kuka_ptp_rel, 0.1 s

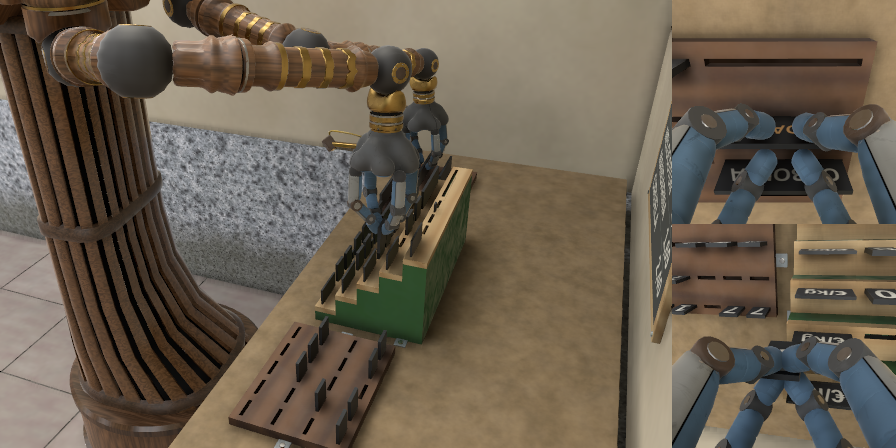R joints 46 104 -100 94 95 -85 7, 742 -318 248, 3 -16 -99, 77 63 -8, 6, tips 0 -13 176, 12 -2 176, -1 12 176, -12 1 176. L joints -33 86 105 96 -80 -74 -115, 710 367 61, 7 -1 -100, -64 76 -5, 27, tips 0 24 179, 24 0 179, 0 -23 178, -24 0 179. Torso joints 328. Base. Camera 972 -1360 880, -25 82 -51, 96 29 -1

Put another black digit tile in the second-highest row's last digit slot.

R: PTP_REL {A1 -2.53, A2 -0.13, A3 0.02, A4 -1.18, A5 0.26, A6 -0.72, A7 1.36}
R: GRIP(0.0)
L: GRIP(27.3)
